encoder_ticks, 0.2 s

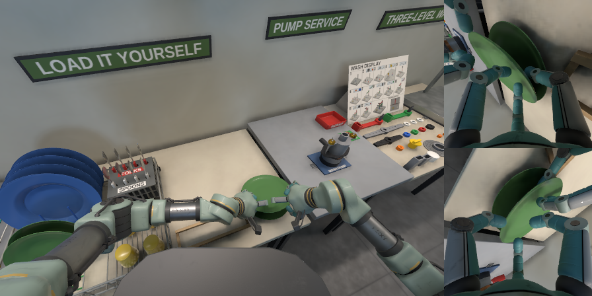R joints 12 42 -27 120 -164 90 158, 447 -225 842, 41 29 -86, 71 50 50, 43, tips 0 -30 133, 25 15 132, -25 15 133. L joints 46 14 -89 97 30 -56 79, 456 -138 807, 44 -58 -68, -65 31 -69, 28, tips 0 22 147, 19 -11 146, -19 -11 147. Torso joints 437. Base. Head 0 46. Camera 106 -2 1473, 70 0 -72, 0 -100 0
2185,2529,1746,3413,180,3070,3851,43,0,-30,133,25,15,132,-25,15,133,2573,2203,1032,3149,2388,1414,2950,28,0,22,147,19,-11,146,-19,-11,147,437,0,0,2048,2048,2569

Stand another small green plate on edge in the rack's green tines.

2186,2529,1745,3413,180,3071,3851,42,0,-28,132,26,15,132,-25,15,132,2568,2205,1033,3149,2380,1419,2950,18,0,16,147,15,-9,146,-15,-8,147,437,0,0,2048,2048,2569
